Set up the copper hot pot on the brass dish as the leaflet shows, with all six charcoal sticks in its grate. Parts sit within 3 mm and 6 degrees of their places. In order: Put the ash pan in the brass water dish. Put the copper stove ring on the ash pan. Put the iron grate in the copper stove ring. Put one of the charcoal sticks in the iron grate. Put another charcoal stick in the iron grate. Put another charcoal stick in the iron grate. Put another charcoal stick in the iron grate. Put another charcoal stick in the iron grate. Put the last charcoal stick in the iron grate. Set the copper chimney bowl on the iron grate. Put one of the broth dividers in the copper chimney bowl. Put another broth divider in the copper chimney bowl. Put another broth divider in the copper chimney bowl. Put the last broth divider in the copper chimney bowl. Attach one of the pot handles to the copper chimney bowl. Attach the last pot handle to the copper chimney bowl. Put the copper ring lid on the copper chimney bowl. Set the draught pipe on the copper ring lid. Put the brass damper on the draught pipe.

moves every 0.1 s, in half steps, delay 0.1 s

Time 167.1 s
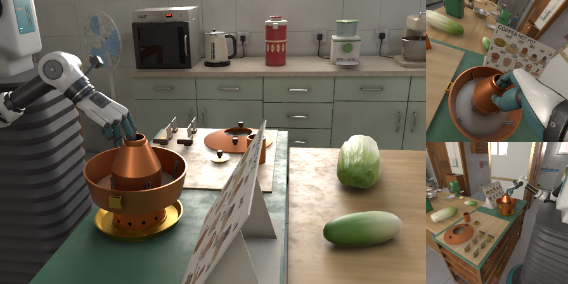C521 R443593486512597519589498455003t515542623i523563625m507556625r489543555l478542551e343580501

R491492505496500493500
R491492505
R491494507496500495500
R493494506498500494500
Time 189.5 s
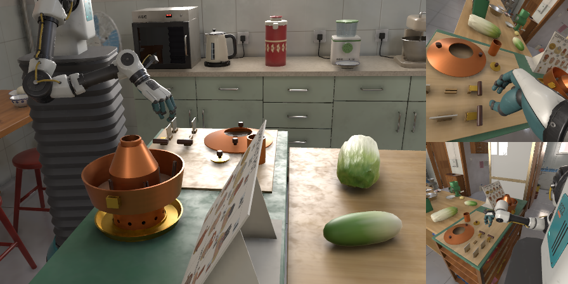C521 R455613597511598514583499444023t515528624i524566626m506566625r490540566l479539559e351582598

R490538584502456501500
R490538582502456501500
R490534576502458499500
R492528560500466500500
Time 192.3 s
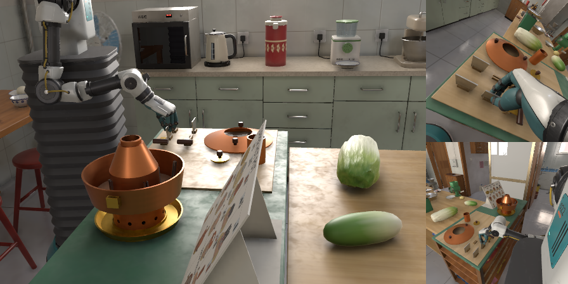C521 R453632624503598518599500483001t515537625i524553626m506554625r490540566l479539559e348592626

Rt501509497i499495498m500499498r500500499l500500499
Rt502516494i498491497m500497497r500500497l500500497
R501496502t502518494i498490497m499494497
R501490502i497490496r500500497
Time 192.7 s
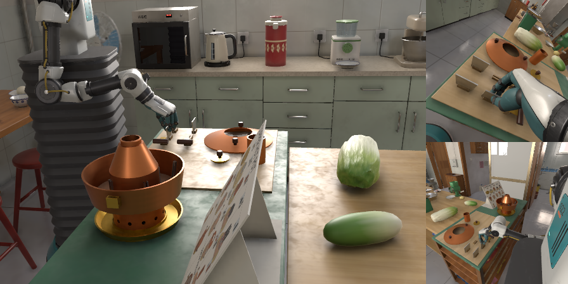C521 R453632624503598518599500483000t515539624i524552626m506553624r490540564l479539558e348592626

R501484502m499494497r500500497l501501498
R502472499l501501498
R503458497500504500500i497490496r500500497l501501498
R508440485502512499500r500500497l500500498
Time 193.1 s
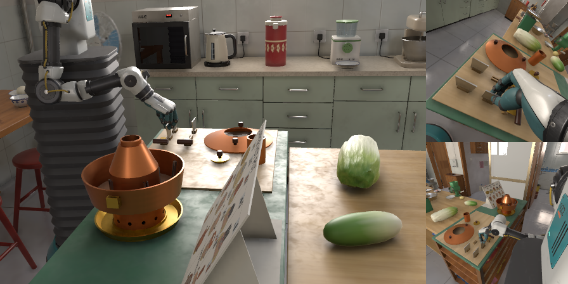C521 R453629624503598518599500483000t515539624i524552626m505553624r490540561l479540555e348592626

R517428470504520499500
R529424446504522499500r499501497l500500498
R538426429504524499500
R546432412504522499500
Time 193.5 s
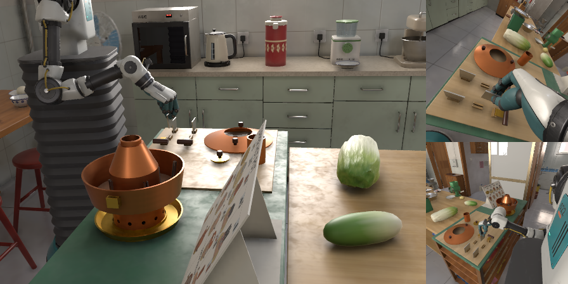C521 R456616617506598520596500471000t514539624i523552626m505553624r490541558l479540553e352591618

R549438409504522499500r500501499l500501499
R551442407504520499500
R549446407503520497500
R549446407501520498500r500502499
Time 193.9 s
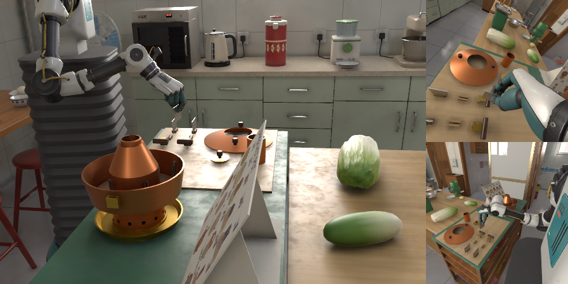C521 R466605599510597522591500458000t514539624i523552626m505553624r490542556l478541551e360581596

R549446407501520498500
R547446410501518498500
R545450415503518497500
R536456430501516498500
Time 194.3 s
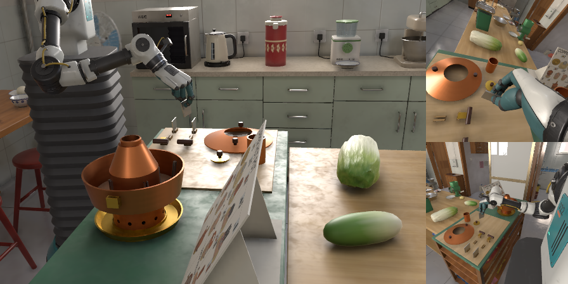C521 R475595581514597522585500447000t514539624i523552626m505553624r490543556l478541551e367569582

R527462449502512499500
R515476473500508500500
hold
hold
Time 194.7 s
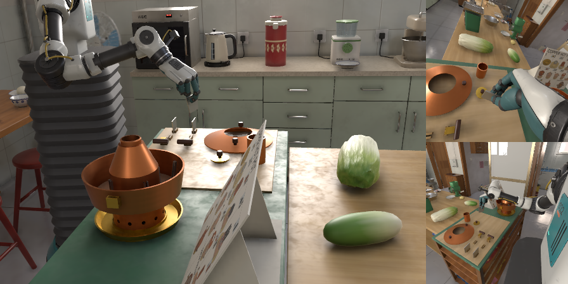C521 R480590572516596522581500441000t514539624i523552626m505553624r490543556l478541551e373564579

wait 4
R499498502
hold
R499496502
hold
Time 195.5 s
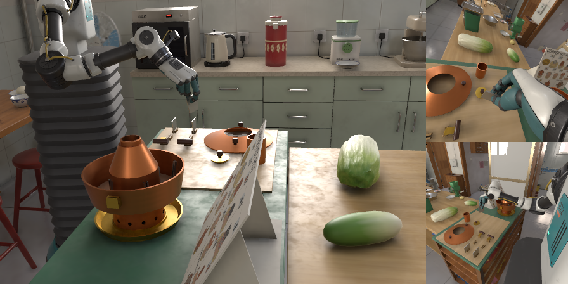C521 R480590572516596522580500441000t514539624i523552626m505553624r490543556l478541551e373565579

R499496502i497489495
hold
B498496497
B495490492
B491482486
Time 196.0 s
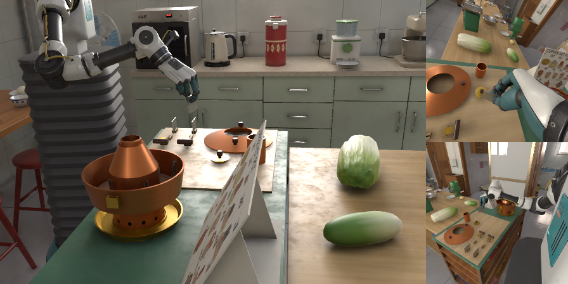C521 R479590571516596521580500440000t514539624i523551625m505553624r490543556l478541551e373564578

B488476481
B485471477
B483467474
B482465473
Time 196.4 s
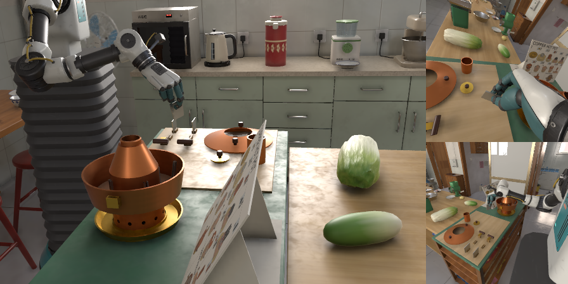C521 R467590553517596521577500436000t514539624i523551625m505553624r490543556l478541551e362564568

B482465472
B483467473
B484469475
B487474479
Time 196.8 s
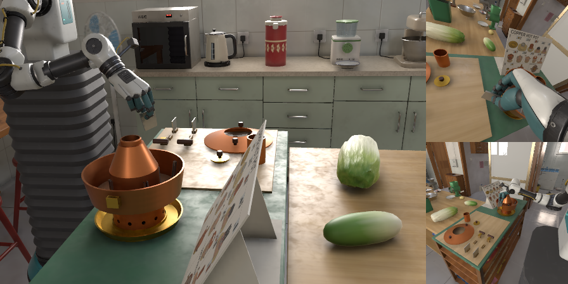C521 R449590531519596519571500430000t514539624i523551625m505553624r490543556l478541551e346564554

B489479484
B493487490
hold
hold
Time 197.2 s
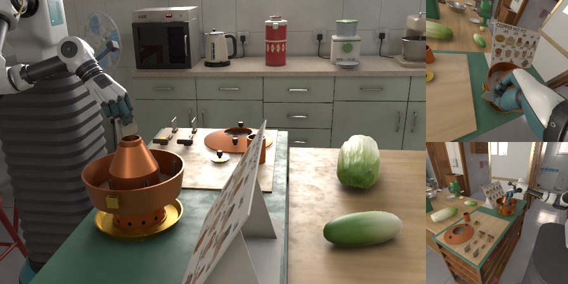C521 R438590520520596519568500427000t514539624i523551625m505553624r490543556l478541551e335565546

hold
hold
hold
hold
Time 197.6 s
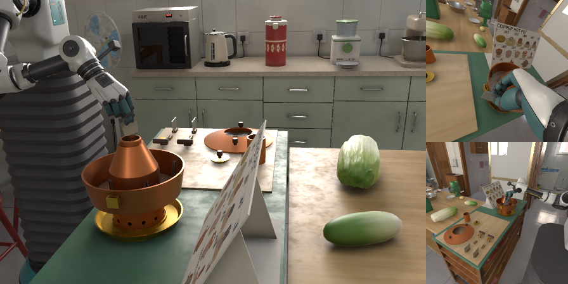C521 R439590521520596518569500427000t514539624i523551625m505553624r490543556l478541551e335565546

hold
hold
hold
hold
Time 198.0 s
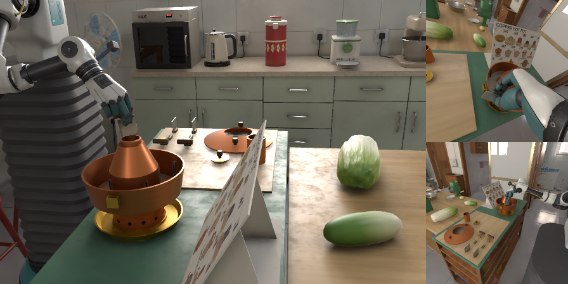C521 R438590520520596518568500427000t514539624i523551625m505553624r490543556l478541551e335564546

hold
hold
R505484482501504502500
R511470459501508504500
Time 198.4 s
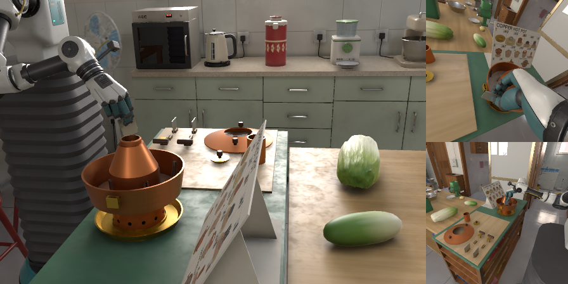C521 R439590520520596518568500427000t514539624i523551625m505553624r490543556l478541551e335564546

R514454432501512504500
R510444416499514504500
R499438401499514504500
R488438399501512502500
